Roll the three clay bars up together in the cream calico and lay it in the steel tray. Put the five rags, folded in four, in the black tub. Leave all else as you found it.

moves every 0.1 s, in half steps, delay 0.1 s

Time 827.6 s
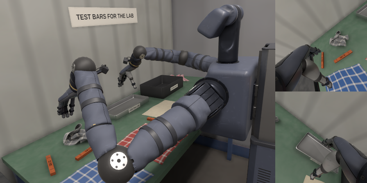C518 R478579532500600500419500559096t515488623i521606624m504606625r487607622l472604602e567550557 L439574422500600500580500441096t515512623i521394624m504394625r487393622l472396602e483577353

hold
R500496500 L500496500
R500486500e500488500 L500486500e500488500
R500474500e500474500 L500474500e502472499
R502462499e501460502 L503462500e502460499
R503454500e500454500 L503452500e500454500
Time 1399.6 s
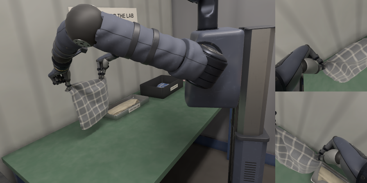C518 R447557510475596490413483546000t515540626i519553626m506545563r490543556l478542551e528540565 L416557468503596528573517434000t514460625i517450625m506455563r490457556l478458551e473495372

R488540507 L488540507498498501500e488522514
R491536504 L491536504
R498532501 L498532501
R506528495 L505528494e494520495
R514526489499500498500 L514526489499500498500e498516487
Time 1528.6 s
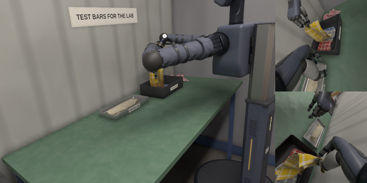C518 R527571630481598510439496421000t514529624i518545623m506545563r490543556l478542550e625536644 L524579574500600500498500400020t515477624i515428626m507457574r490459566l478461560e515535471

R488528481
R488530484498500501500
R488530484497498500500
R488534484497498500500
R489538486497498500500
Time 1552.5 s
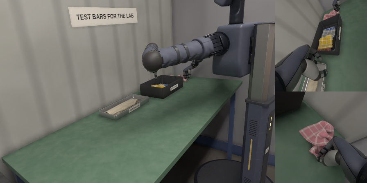C518 R606626709498600501417498555000t515539625i516555626m506544574r490540566l479539560e689542659 L524579574500600500498500400020t515477624i515428626m507457574r490459566l478461560e515535471

Rt501509496i502489496m500500499r500500499l500500499
Rt501515495i503482494m500500497r500500497l500500497
Rt501518495i503482494l501500497
R502506499m500500497r500500497
Rm500500497r500500497l501501497
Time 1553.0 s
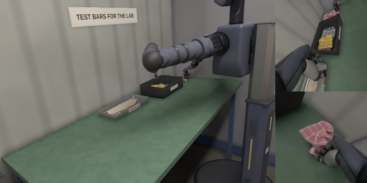C518 R606626709498600501417498555000t516539626i517553626m506544572r490540564l479539557e689542659 L524579574500600500498500400020t515477624i515428626m507457574r490459566l478461560e515535471

Rm500500497
Rm500500497r500500497l500500498
Rm500500497r500500497l500500498
Rm500500497l500500498
R503506498m500500497r499501498l500501498
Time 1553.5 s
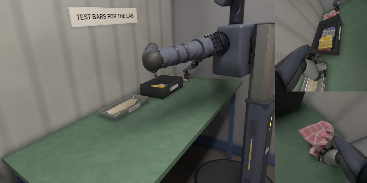C518 R606626709498600501417498556000t515539626i518553626m507544567r491540559l479540554e689542659 L524579574500600500498500400020t515477624i515428626m507457574r490459566l478461560e515535471

Rm500500497r499501498
Rm500501498l500501499
Rr500501499l500501499
Rm500501499
Rr500502499
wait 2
R503500498
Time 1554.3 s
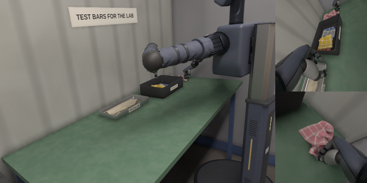C518 R607626709498600501417498555000t515539626i518553626m507545563r490543556l478542551e689542659 L524579574500600500498500400020t515477624i515428626m507457574r490459566l478461560e515535471

R505492496501500502500
R505484496t500516495i501484494
R504478495
R505474494501500502500
R504472492
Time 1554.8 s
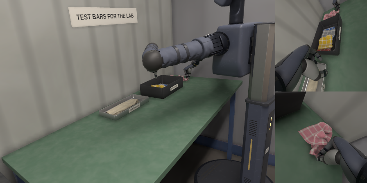C518 R607622708498600502417497555000t514539626i516553626m507545562r490543556l478542551e691540659 L524579574500600500498500400020t515477624i515428626m507457574r490459566l478461560e515535471

R503472488500498503500
R503472488500496503500
R503476488501496502500e516482498
R504482489500496500500t502516495
R502490493
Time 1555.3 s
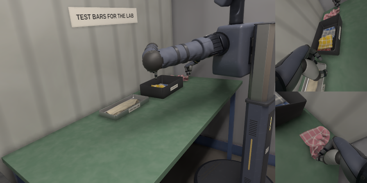C518 R608615705496600503416495553000t514539626i516553626m507545562r490543556l478542551e696537658 L524580574500600500498500400020t515477624i515428626m507457574r490459566l478461560e515535471

hold
L500500500
hold
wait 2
R498486501501500502500 L499498498
R497474502501498502500 L499496498
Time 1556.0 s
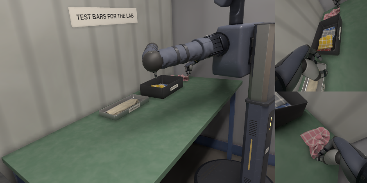C518 R609614704496600502415495553000t514539626i516553626m507545562r490543556l478542551e697536658 L524579574500600500498500400020t515477624i515428626m507457574r490459566l478461560e515536471

R494464502 L500494500502498499500
R494462502501498502500 L500494500
R494456502501496502500 L500492500502498496500
R494452502501496502500 L499492498502498496500
R492450503501496502500 L499492498502498496500
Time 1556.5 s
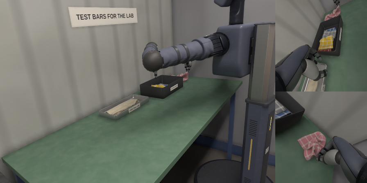C518 R607604705494600504414493550000t514539626i516553626m507545562r490543556l478542551e699533658 L524578574503600501500501400020t515477624i515428626m507457574r490459566l478461560e516535470

R492448503501496502500 L500492500500498497500
R493446500500496503500 L500490500500496497500
R494446502500496503500e506480501 L500490500502496496500
R494448502501498502500e502480499 L500490500502498496500
R494448502502498503500e500480500 L500492500502498496500
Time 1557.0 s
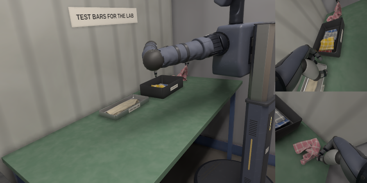C518 R605589706492600504412491547000t514539626i516553626m507545562r490543556l478542551e700529658 L524575574506600503503503400020t515477624i515428626m507457574r490459566l478461560e516534469

R493450500502496503500 L499492498502496496500
R494448502502496503500 L499490498504496495500
R496448501501498504500 L499488498502496493500
R496446501501498504500 L499488498502496493500
R493446500502496503500 L499488498502496493500
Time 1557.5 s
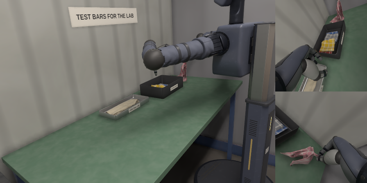C518 R603576706488599506412487545000t514539626i516553626m507545562r490543556l478542551e701525657 L524573574510599505506504400020t515477624i515428626m507457574r490459566l478461560e517533468

R493444500504496505500 L498490497502496493500
R494446499502498506500 L496488498501496492500
R494444499502498506500 L498488497501496492500
R494446499502496506500 L498488497501496492500
R496446498502496506500e499480498 L498488497504496492500
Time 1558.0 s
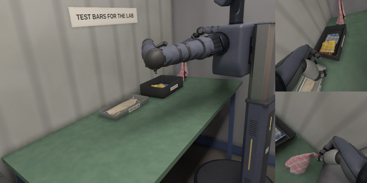C518 R601561706484598508411482542000t514539626i516552626m507545562r490543556l478542551e702522657 L523569574517598507510506401020t515477624i515428626m507457574r490459566l478461560e517533467

R496446498502496506500 L496488498504496492500
R496446495504496505500 L498488497503496490500
R497446492504498505500 L498488497503494490500
R496444491502498506500 L499488498501494492500
R494442489502496506500 L499488496502496493500
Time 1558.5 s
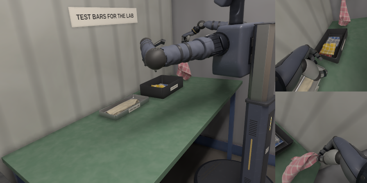C518 R600546705478597510411476539000t514539626i516552626m507545562r490543556l478542551e702518656 L523566573525596511516507401020t515477624i515428626m507457574r490459566l478461560e518532465

R492440486502496506500 L499488496504496492500
R491440482502496506500 L499488496504494489500
R490438480503496508500 L499488496504494489500
R490442477503496508500e500480497 L499488496503494490500
R489444476502496506500 L499488496503494490500
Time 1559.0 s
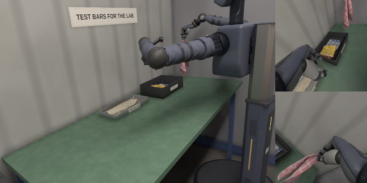C518 R598530701472595511411470535000t514539626i516552626m507545562r490543556l478542551e702515656 L523563572532593516521509403020t515477624i515428626m507457574r490459566l478461560e520531462

R488450474502496506500 L501488494504494492500
R486458475502496506500 L499490496504494492500
R485466474501496504500 L500492497504496492500
R486474471500496503500 L500492500504496492500t500497500i500504500
R483482468500496503500 L501492502502494493500t500495499i500505499m500500499
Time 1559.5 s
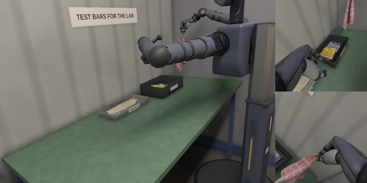C518 R594518694467594512412465531000t514539626i517552626m507545562r490543556l478542551e701511655 L523560571539590520526510404020t515477624i515428626m507457574r490459566l478461560e521530460

R481488464501494502500 L501494502502494493500t500498500i500503500m499500500
R475490456501494502500 L505494506504496495500
R471490452501494502500e492486499 L506494511504496495500m500500501
R468490444500494503500e489482498 L506494515504496495500
R466490438500494503500 L508494517504494495500
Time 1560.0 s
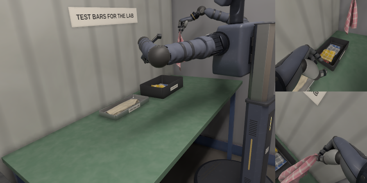C518 R587515683465593511411463526000t514539626i517552626m507545562r490543556l478542551e699508655 L524558573543587525532511406016t515475624i515432626m506457574r490459566l478461560e522529460

R464492435 L510494520504494495500
R462492433500494500500 L511494522504496495500
R462492433500494500500 L511494522504496495500
R461494434501494502500 L510494523504496495500
R462494433500494503500e470478497 L511494524504496495500
